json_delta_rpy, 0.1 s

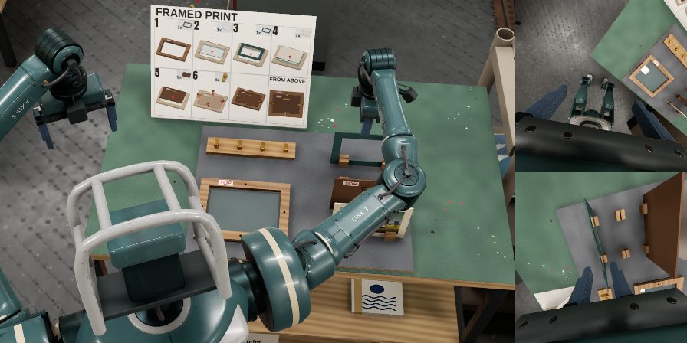R 430 -619 171, -1 0 -100, -90 44 0, 30. L 415 28 441, 0 0 -100, 0 -100 0, 110. Base. Camera -490 67 1484, 54 -24 -80, -38 -93 2

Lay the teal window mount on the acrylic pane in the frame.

{"right": {"position": {"x": 0.5, "y": 0.1, "z": -3.7}}}
